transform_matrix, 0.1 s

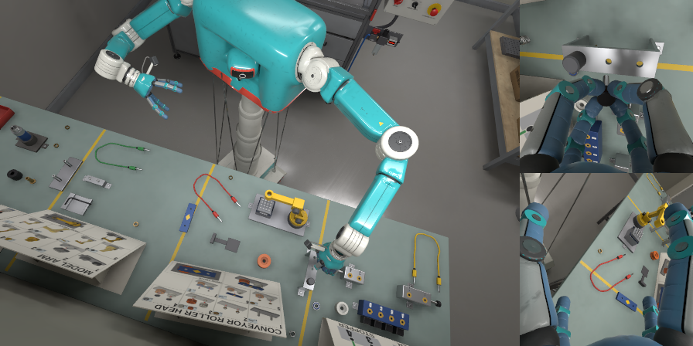R 344 -96 322, -41 76 -51, 89 46 -3, 126, tips 0 -73 123, 72 0 123, 0 72 123, -72 0 123. L 411 657 167, 22 4 -97, -36 -93 -12, 11, tips 0 11 121, 11 0 123, 0 -13 122, -13 0 122. Base. Camera 674 501 1080, -38 -22 -90, -64 77 9
right matrix: -0.212 0.888 -0.408 0.344 0.467 0.459 0.756 -0.096 0.858 -0.031 -0.512 0.322; gripper: 0.126; thumb: 0.000 -0.073 0.123; index: 0.072 0.000 0.123; middle: 0.000 0.072 0.123; ring: -0.072 0.000 0.123
left matrix: 0.906 -0.359 0.223 0.411 -0.377 -0.926 0.039 0.657 0.192 -0.119 -0.974 0.167; gripper: 0.011; thumb: 0.000 0.011 0.121; index: 0.011 0.000 0.123; middle: 0.000 -0.013 0.122; ring: -0.013 0.000 0.122
base: 0.000 0.000 0.000

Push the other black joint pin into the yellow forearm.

right matrix: -0.213 0.888 -0.407 0.344 0.468 0.458 0.756 -0.096 0.858 -0.029 -0.513 0.322
left matrix: 0.867 -0.288 0.407 0.387 -0.337 -0.940 0.054 0.661 0.367 -0.184 -0.912 0.172; gripper: 0.000; thumb: 0.000 -0.007 0.109; index: -0.019 0.000 0.100; middle: 0.000 0.014 0.102; ring: 0.017 0.000 0.101
